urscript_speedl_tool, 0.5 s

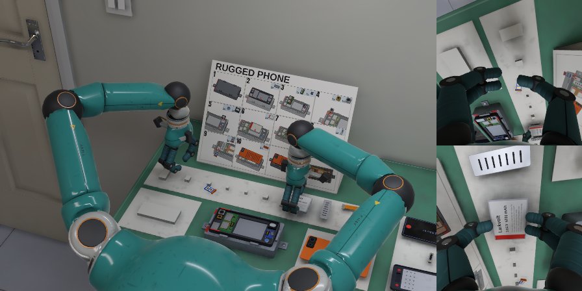R 184 1314 1328, 0 100 -1, -40 -1 -92, 49, tips 0 -34 131, 12 32 132, -12 32 132. L -130 1254 1419, -1 100 0, 64 1 77, 23, tips 0 20 130, 12 -19 131, -12 -20 131. Base. Camera 1331, -1 64 77, 100 2 0

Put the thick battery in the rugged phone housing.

speedl(in_tool([-0.020, 0.042, -0.060, 0.00, 0.00, -0.01]), a=5) # right
rq_move(185) # right
set_thumb([0.000, 0.000, 0.000]) # right
set_index([0.000, 0.000, 0.000]) # right
set_middle([0.000, 0.000, 0.000]) # right
speedl(in_tool([0.000, 0.000, 0.000, 0.00, 0.00, 0.00]), a=5) # left
rq_move(209) # left
set_thumb([0.000, 0.000, 0.000]) # left
set_index([0.000, 0.000, 0.000]) # left
set_middle([0.000, 0.000, 0.000]) # left
set_base([0.000, 0.000, 0.000])
